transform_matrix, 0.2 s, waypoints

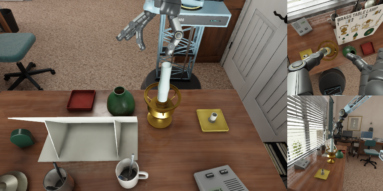R 700 -221 403, 37 -12 -92, -29 -96 0, 71, tips 0 -48 176, 30 124 157, 0 46 178, -30 120 161. Camera 1240 -246 754, -66 -2 -75, -4 100 1
matrix: 0.882 -0.291 0.371 0.700 -0.266 -0.957 -0.117 -0.221 0.389 0.004 -0.921 0.403; gripper: 0.071; thumb: 0.000 -0.048 0.176; index: 0.030 0.124 0.157; middle: 0.000 0.046 0.178; ring: -0.030 0.120 0.161

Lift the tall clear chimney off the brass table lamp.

matrix: 0.890 -0.262 0.373 0.716 -0.239 -0.965 -0.106 -0.186 0.388 0.005 -0.922 0.397; gripper: 0.072; thumb: 0.000 -0.049 0.176; index: 0.030 0.124 0.158; middle: 0.000 0.047 0.178; ring: -0.030 0.124 0.158
